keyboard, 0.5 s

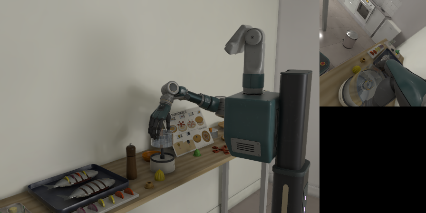R 8 429 1408, -1 100 0, -48 0 -88, 96, tips 15 -10 123, 21 107 123, 4 106 125, -12 102 122, -28 100 105. Base. Camera 608, 0 21 98, 100 2 0

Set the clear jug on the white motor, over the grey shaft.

> a1 f26 i1 x10 thumb -1 -1 -1
